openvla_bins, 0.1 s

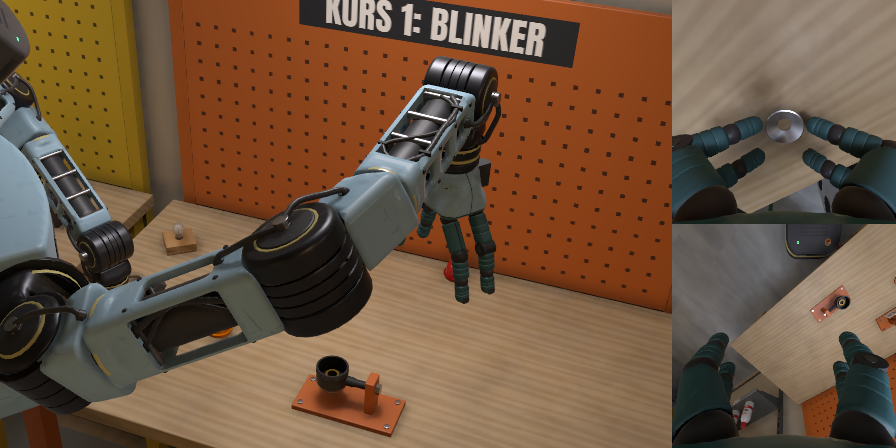R 128 42 1111, -2 84 54, -50 -48 72, 112, tips 19 -66 131, 19 66 131, -19 66 131, -19 -66 131. L -369 220 1569, -3 84 54, 51 48 -72, 37, tips 19 27 111, 19 -27 111, -19 -27 111, -19 27 111. Base. Camera 1067, 2 -84 -55

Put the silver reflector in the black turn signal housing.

128 128 128 128 128 128 255 128 128 128 128 128 128 128 128 128 128 128 128 128 131 130 128 128 128 85 128 128 128 128 128 128 128 128 128 128 128 128 128 128 128
